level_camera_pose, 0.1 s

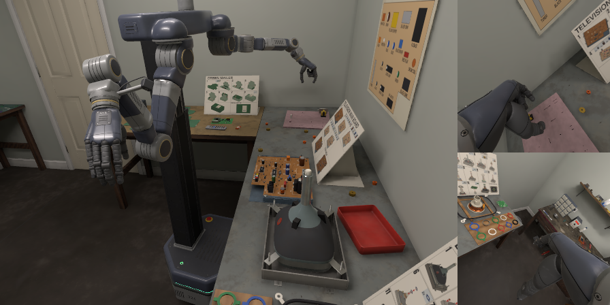R -277 315 566, 0 100 0, 17 0 -99, 96, tips 15 -12 123, 21 106 124, 4 106 125, -13 107 122, -28 104 102. L 465 401 1677, 0 100 0, -95 0 31, 32, tips 15 -14 124, 15 -79 125, 6 -44 74, -10 -40 66, -21 -39 59. Base. Camera 1443, -3 46 89, 100 6 0
R431579391500600500517500401096t500500500i500500500m500500500r500500500l500500500 L616600669500600500405500531032t500500500i500500500m500500500r500500500l500500500 B500500500

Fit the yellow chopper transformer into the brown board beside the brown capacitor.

R431579392500600500517500401096 L616601669500600500405500531032t500501500m500500499l499500499 B538547506
